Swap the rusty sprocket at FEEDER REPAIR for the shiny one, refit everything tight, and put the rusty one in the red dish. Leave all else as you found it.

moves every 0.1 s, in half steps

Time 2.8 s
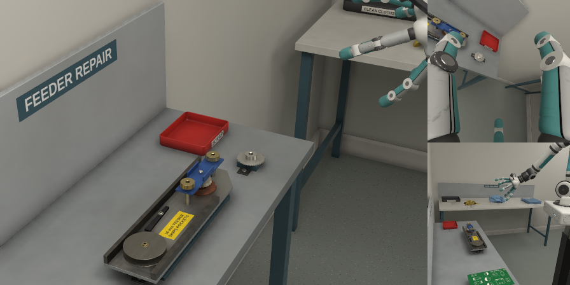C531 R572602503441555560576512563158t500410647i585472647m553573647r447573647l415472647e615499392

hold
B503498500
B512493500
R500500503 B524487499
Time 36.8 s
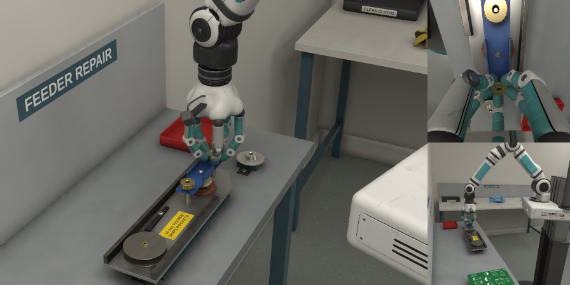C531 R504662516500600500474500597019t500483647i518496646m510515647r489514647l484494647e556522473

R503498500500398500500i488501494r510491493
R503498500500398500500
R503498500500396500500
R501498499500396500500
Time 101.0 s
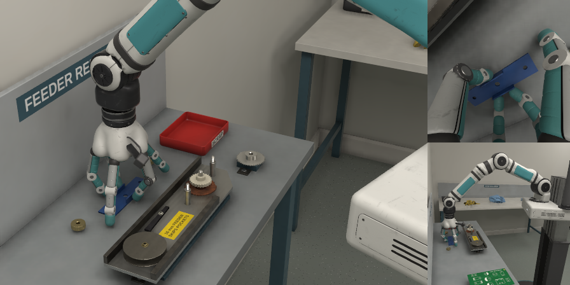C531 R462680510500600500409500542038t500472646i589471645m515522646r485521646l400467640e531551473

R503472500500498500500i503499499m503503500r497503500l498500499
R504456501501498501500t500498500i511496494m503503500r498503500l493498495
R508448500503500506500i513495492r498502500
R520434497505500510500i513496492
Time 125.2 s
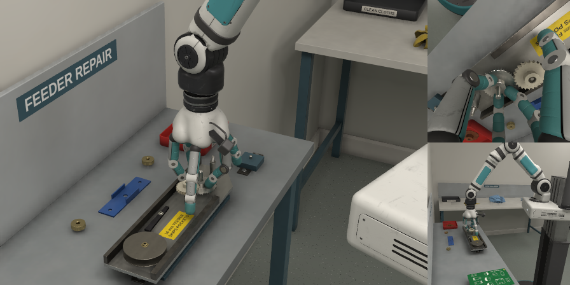C531 R498669504500600500411500546019t500483646i589471645m510514646r489515646l410471645e550525470

hold
R503500500
hold
hold
R503500500501502501500t500505498m498495498r502496499
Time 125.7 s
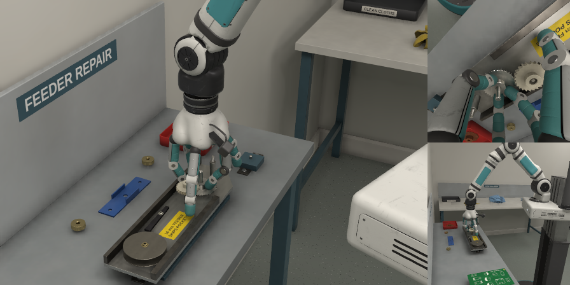C531 R498669504500600500411500546019t500483646i589471645m510514646r489515646l410471645e550525470

Rt500501500m500499500r501499500
R503500500500502500500t500499500m500501500r500501500
Rm500501500
Rt500499499m501501499r499501499
R504498498t500499500m501501500
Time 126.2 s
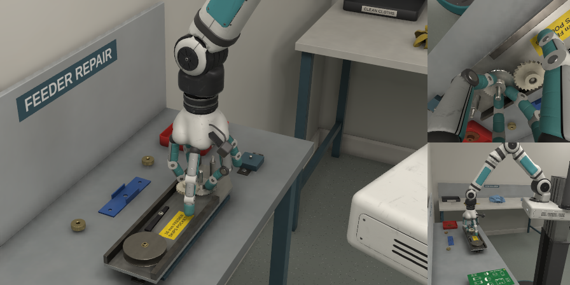C531 R498669504500600500412500547022t500481646i589471645m510515646r488516646l410471645e550525470

R504484498500498500500t500496500m503504500r497503500
R501468496t500491500i510497495m506507500r495506500l490497495
R498458490t500489500i513496492m507508500r494508500l484495491
R495456482i513496492r496506501l485495490
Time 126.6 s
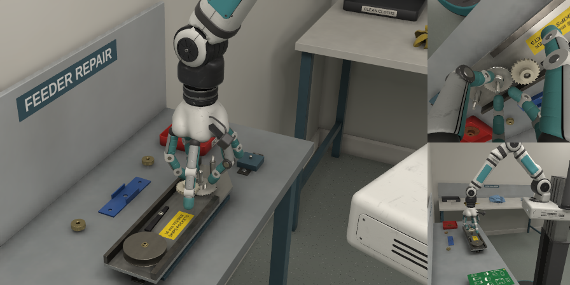C531 R498664503500600500411500546036t500473646i596469642m515521646r484521646l402468641e552522468

R486466468i513496491l489496491
R482482455l491497493
R480500457i508497494l493498494
R488516466i506498495
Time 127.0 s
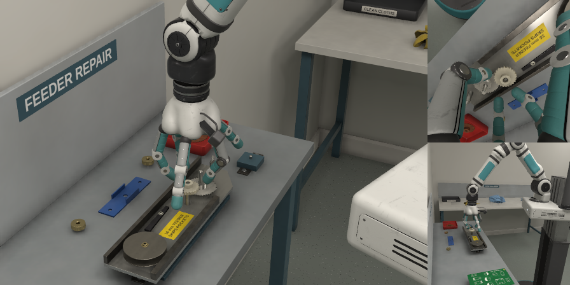C531 R494660495500600500411500546045t500469646i609465633m518525646r482524647l389464631e552520463

R495522482
R500520494
R503510500l499500499
hold
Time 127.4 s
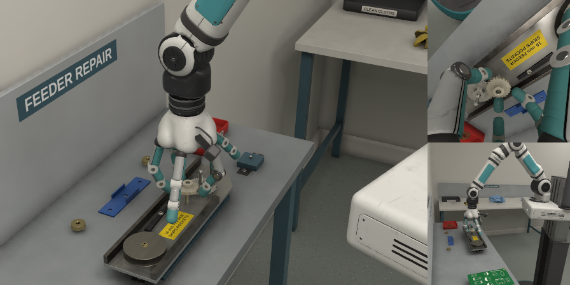C531 R493664492500600500411500546045t500469646i613464629m518525646r482524647l388464629e550522463

hold
Rt500501501r502498500
Rt500504501m498497501r503496500
hold
